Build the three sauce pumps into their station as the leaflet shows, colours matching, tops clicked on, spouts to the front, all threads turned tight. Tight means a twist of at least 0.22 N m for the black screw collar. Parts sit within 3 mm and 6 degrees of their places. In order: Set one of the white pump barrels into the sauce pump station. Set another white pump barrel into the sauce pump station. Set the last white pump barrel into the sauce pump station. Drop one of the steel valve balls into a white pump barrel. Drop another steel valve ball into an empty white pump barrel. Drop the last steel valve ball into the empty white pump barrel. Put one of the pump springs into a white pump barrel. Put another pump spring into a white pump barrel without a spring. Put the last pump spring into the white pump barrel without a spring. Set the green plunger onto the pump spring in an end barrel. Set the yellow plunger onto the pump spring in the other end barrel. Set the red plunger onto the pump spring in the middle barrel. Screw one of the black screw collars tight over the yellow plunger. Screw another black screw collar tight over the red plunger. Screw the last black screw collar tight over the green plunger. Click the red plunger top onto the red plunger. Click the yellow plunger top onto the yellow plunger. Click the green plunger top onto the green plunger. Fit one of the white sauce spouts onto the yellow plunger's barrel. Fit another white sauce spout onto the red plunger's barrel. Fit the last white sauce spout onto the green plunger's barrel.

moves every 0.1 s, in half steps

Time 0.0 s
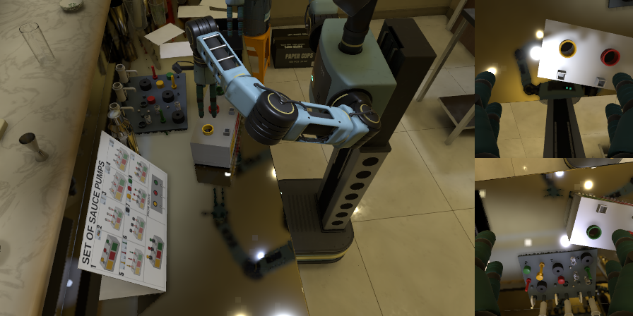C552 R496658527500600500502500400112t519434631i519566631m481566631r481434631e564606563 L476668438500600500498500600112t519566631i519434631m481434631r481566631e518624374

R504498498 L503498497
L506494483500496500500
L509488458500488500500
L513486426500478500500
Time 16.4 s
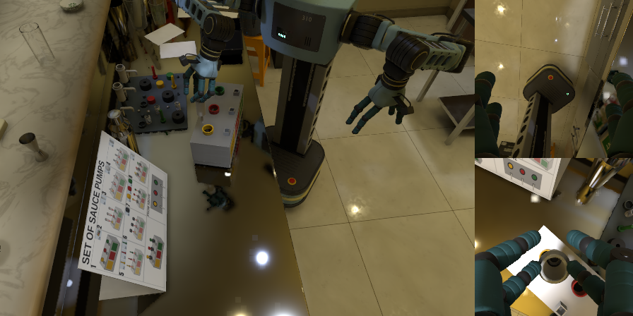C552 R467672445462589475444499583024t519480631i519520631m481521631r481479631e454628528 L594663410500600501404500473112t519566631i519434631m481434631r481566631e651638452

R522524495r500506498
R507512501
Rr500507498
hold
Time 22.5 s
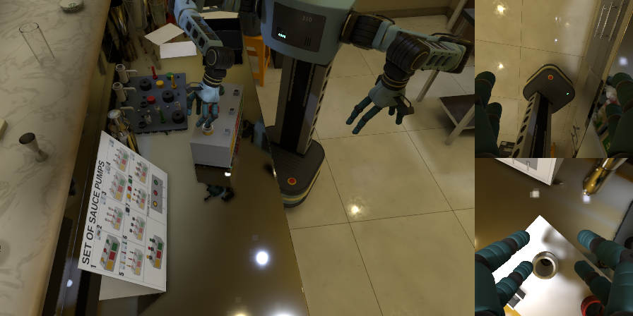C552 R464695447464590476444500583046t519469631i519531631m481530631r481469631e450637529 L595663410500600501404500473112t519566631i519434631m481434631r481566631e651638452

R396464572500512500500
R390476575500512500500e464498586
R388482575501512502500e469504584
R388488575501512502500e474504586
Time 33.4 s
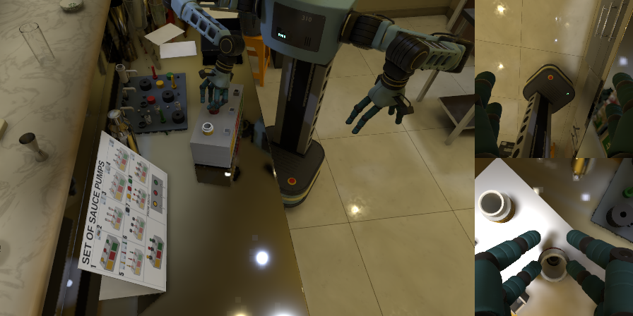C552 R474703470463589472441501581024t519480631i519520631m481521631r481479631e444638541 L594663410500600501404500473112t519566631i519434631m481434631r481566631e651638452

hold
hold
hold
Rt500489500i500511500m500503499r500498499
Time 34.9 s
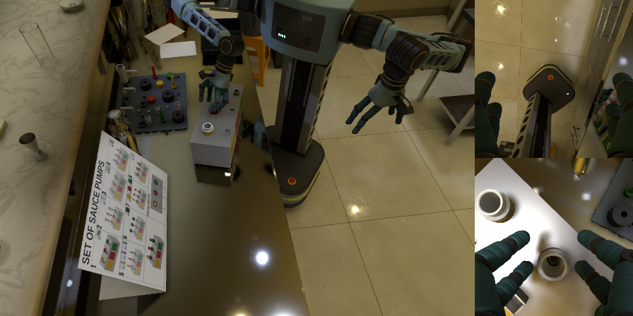C552 R474704470464589472441501581046t519469631i519531631m481531631r481469631e444639541 L594663410500600501404500473112t519566631i519434631m481434631r481566631e651638452

R492452507
R467436524500502500500
R436438543499502503500
R410450560499504503500
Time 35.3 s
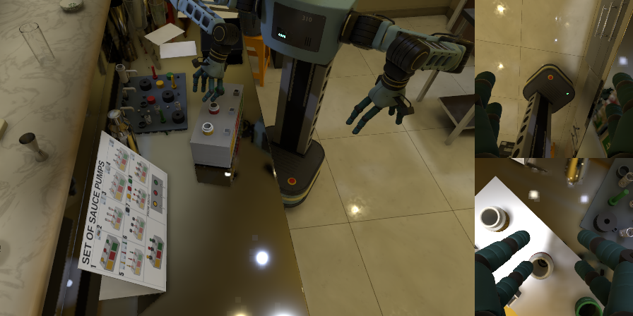C552 R467693474463588471441502581046t519469631i519531631m481531631r481469631e442636549 L595663410500600501404500473112t519566631i519434631m481434631r481566631e651638452

R399466569499504503500
R393476571499504503500
R391484572500504504500
R391488572500506504500
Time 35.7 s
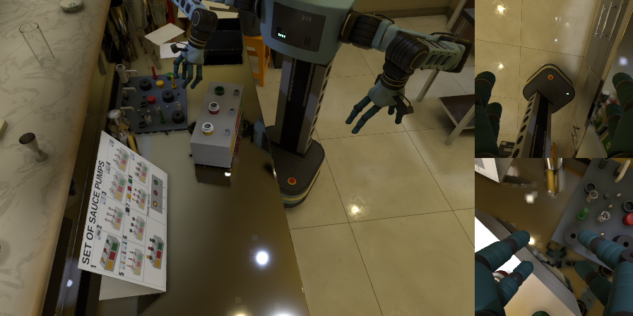C552 R448689486461588471443502582046t519469631i519531631m481531631r481469631e439642570 L594663410500600501404500473112t519566631i519434631m481434631r481566631e651638452

R391492572500506504500
R391494572500506504500
R390496575500504504500
R390498575500504504500
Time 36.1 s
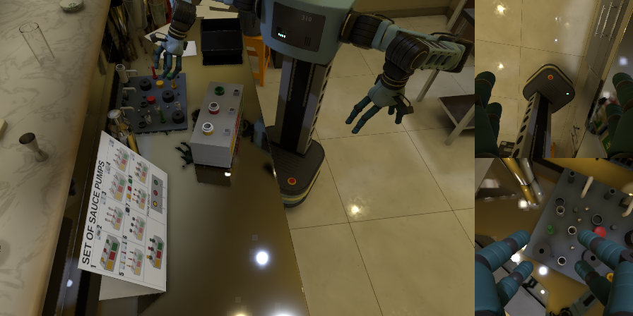C552 R429688498459587472445501584046t519469631i519531631m481531631r481469631e442649588 L594663410500600501404500473112t519566631i519434631m481434631r481566631e650638452

R391500572498506505500
R393504571
R391504572499506507500e528532547
R391506572e527532539
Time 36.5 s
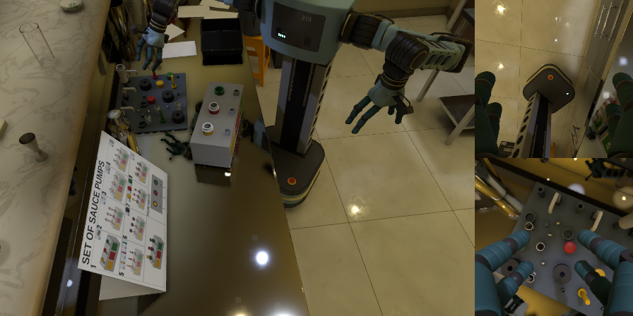C552 R409689511456586472447501585046t519469631i519531631m481531631r481469631e448655599 L594663410500600501404500473112t519566631i519434631m481434631r481566631e650638452

R393508571500504504500
R393512571500504504500
R393516571498506505500
R395520571498506505500
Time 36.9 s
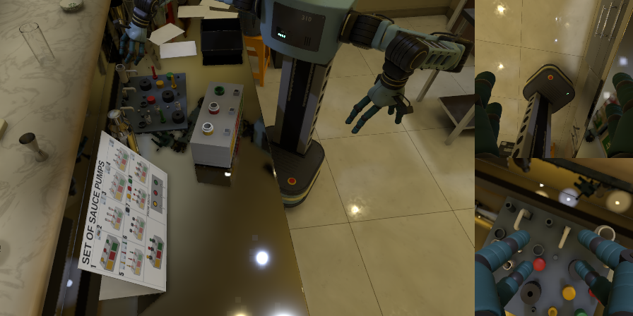C552 R390691523454585472450501586046t519469631i519531631m481531631r481469631e451659604 L594663410500600500404500473112t519566631i519434631m481434631r481566631e650638452

R397524570498506505500
R400532567e499504498
R410540560500504506500e498506496
R437548543
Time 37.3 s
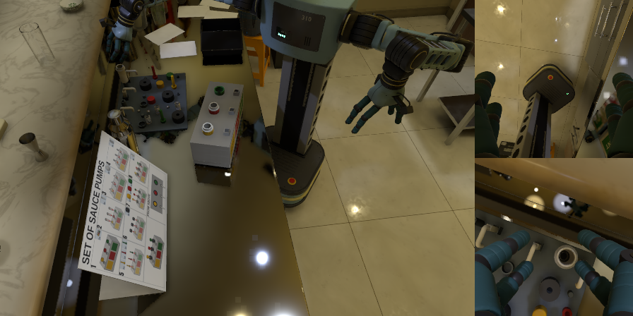C552 R373697534452584473452501587046t519469631i519531631m481531631r481469631e452660605 L594663410500600500404500473112t519566631i519434631m481434631r481566631e650638452

R465548525
R487534512
hold
hold
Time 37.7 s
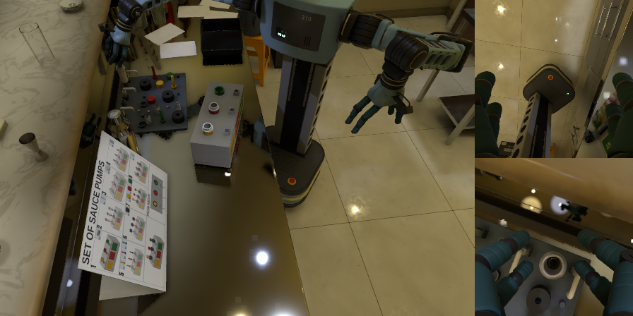C552 R370703536451583473452500588046t519469631i519531631m481531631r481469631e452660605 L594663410500600500404500473112t519566631i519434631m481434631r481566631e650638452

hold
hold
hold
R502498499
R504496498
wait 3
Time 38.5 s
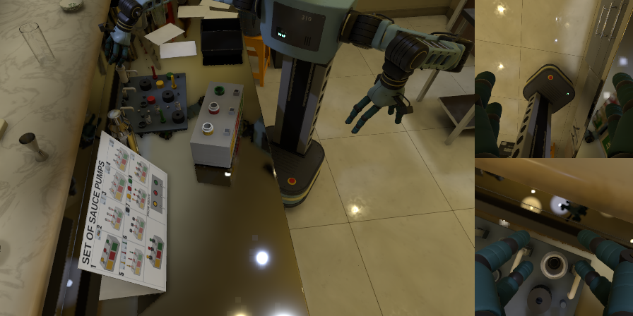C552 R370703536451583474452500588046t519469631i519531631m481531631r481469631e452660605 L594663410500600500404500473112t519566631i519434631m481434631r481566631e650638452

R503518501
R503538501
R503546501
R503538501
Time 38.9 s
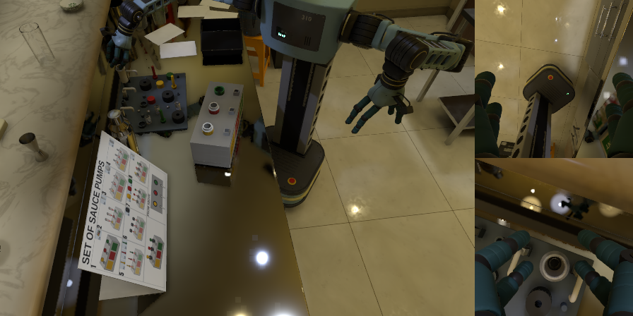C552 R370708536451583474452500588046t519469631i519531631m481531631r481469631e452660605 L594663410500600500404500473112t519566631i519434631m481434631r481566631e650638452

R503522501
hold
hold
hold
Rt500506500i500494500m500494500r500506500
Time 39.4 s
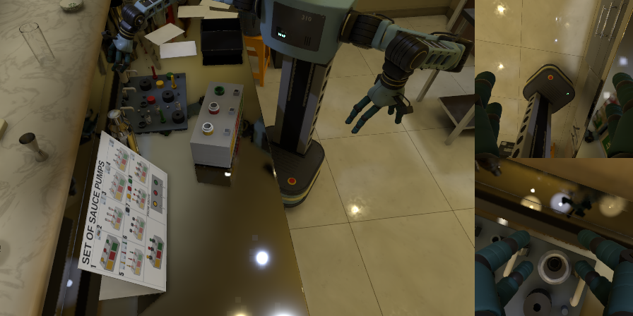C552 R370711536451583473452500588046t519469631i519531631m481531631r481469631e452660605 L594663410500600500404500473112t519566631i519434631m481434631r481566631e650638452

Rt500503499i500495499m500495499r500505499
Rt500512497i500481495m500481495r500519495
Rt500505500i500495500m500495500r500505500
Ri500497501m500497501r500503501
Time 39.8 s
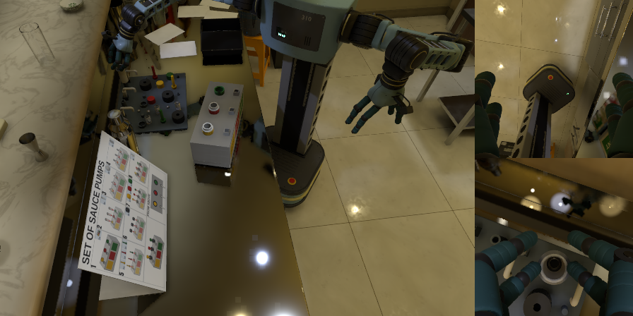C552 R370711536451583473452500588025t519478630i519519629m481521630r481479630e452660605 L594663410500600500404500473112t519566631i519434631m481434631r481566631e650638452

Ri500503502m500501501r500499501
Rt500509497i500485495m500484495r500516495
Rt500519492i500470486m500470486r500530486
Rt500520491i500469484m500467484r500533484
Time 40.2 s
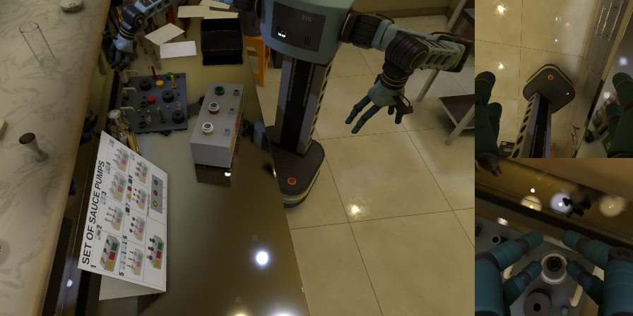C552 R370711536451583473452500588008t519486628i519510627m481520630r481480630e452660605 L594663410500600500404500473112t519566631i519434631m481434631r481566631e650638452

Rt500494503i500511504m500500501r500500501
R501494502r500499501
R501472502
R503444501
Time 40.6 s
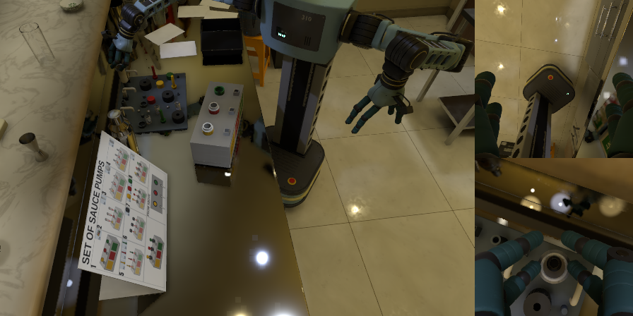C552 R370710536451583474452500588019t519481631i519517630m481522631r481478631e452660605 L594663410500600500404500473112t519566631i519434631m481434631r481566631e650638452

R508410499498498501500
R517388495500492500500t500499500m500498500r500502500e499504498
R543388485500478500500e504506505
R573402473500460500500m500497499e508510510
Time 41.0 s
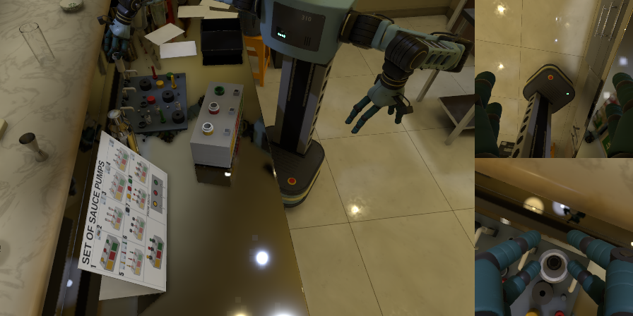C552 R373693535452583471448500585024t519480631i519520631m481522632r481478632e452660605 L594663410500600500404500473112t519566631i519434631m481434631r481566631e650638452

R597422463500448500500r500503500e512512513
R611438459500440500500
R618450456499436498500m500497499r500503499
R622460455499432498500r500504499
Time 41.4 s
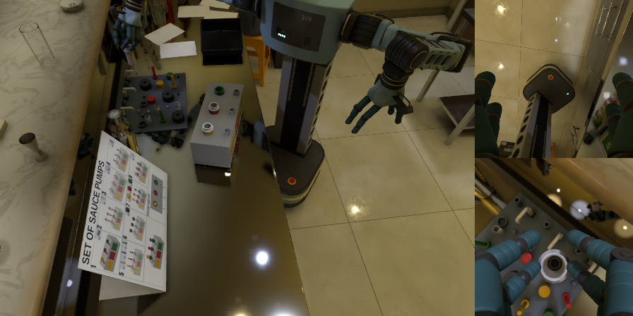C552 R391681528464583457423499564025t519479631i519521631m481522631r481478632e455663608 L594663410500600500404500473112t519566631i519434631m481434631r481566631e650638452

R624466454501432497500
R624470454501432497500m500496499r500504499e499506498
R626474455499430498500e495504493
R626476455499430498500r500504498e492500490
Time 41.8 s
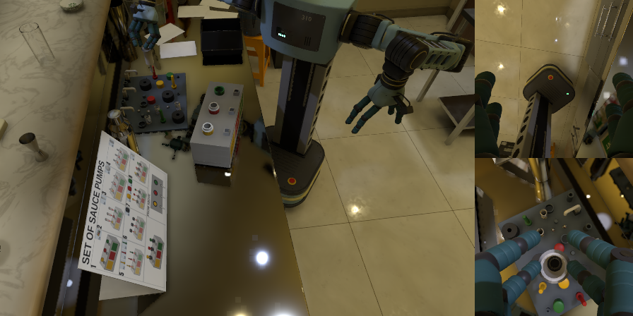C552 R413675519484583447404499528025t519479631i519521631m481522631r481478632e455664609 L594663410500600500404500473112t519566631i519434631m481434631r481566631e650638452

R626480455499430498500e488494486
R628480455499430498500r500504498
R629484456499430498500m500495499
R629486456499430498500r500505499
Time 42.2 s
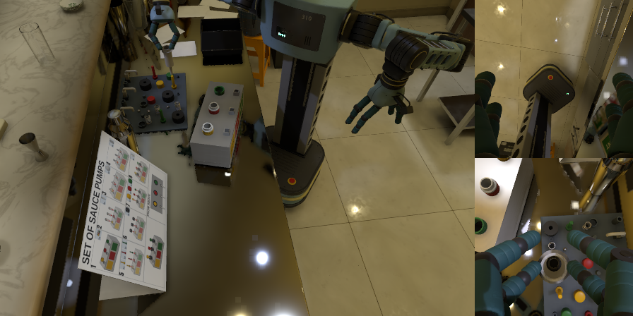C552 R435672511506583445401499487025t519479631i519521631m481522631r481479631e453662606 L594663410500600500404500473112t519566631i519434631m481434631r481566631e650638452

R629488456499430498500
R630490458499428498500
R632492457501428497500
R630496458499428498500
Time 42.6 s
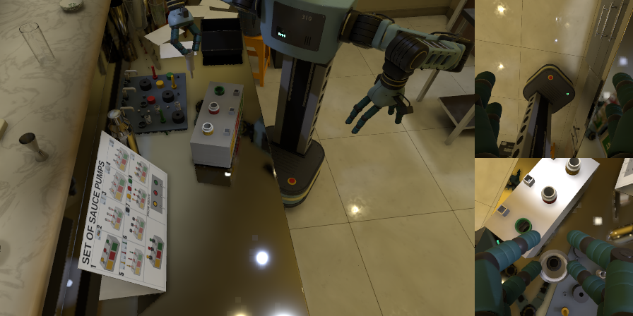C552 R458670503528583453415499447025t519479631i519521631m481521631r481479631e448655600 L594663410500600500404500473112t519566631i519434631m481434631r481566631e651638452

R628500459499430498500m500494498
R621504462499434498500
R594516471498448496500
R562526482498466496500r500506499
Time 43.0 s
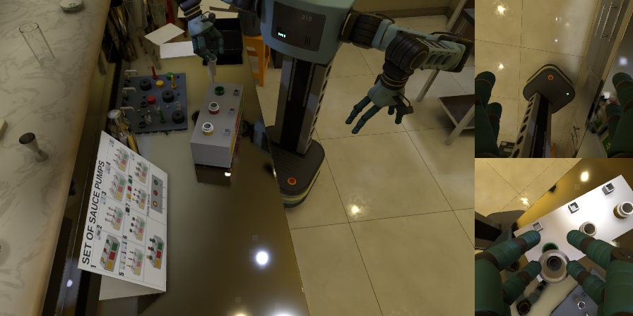C552 R479671497544584468442499419025t519479631i519521631m481521631r481478631e442646587 L594663410500600500404500473112t519566631i519434631m481434631r481566631e651638452

R532524494
R513514501499494498500
hold
R501500502
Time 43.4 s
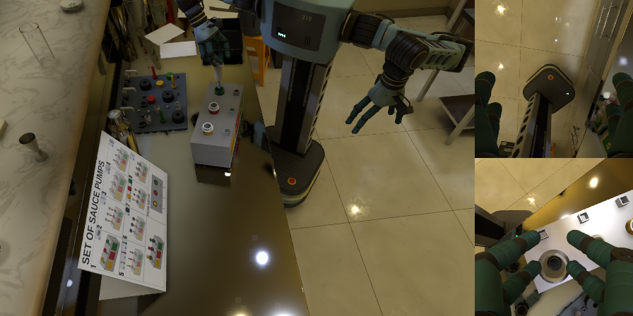C552 R483674496547583471448500415025t519479631i519521631m481521631r481479631e442645585 L594663410500600500404500473112t519566631i519434631m481434631r481566631e651638452

Rr500507498
Rm500494499
hold
hold
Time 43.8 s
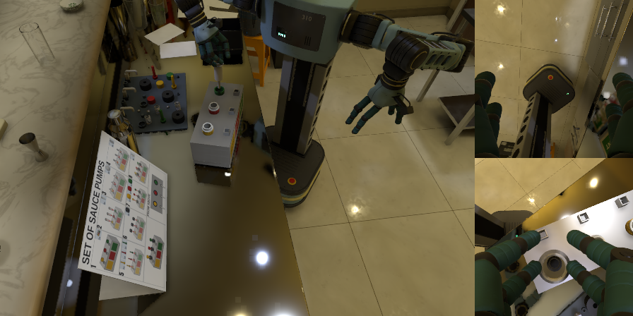C552 R483674496548583471448500415025t519479631i519521631m481521631r481479631e442645585 L594663410500600501404500473112t519566631i519434631m481434631r481566631e651638452

R500500504r500507498
Rm500493498
hold
hold
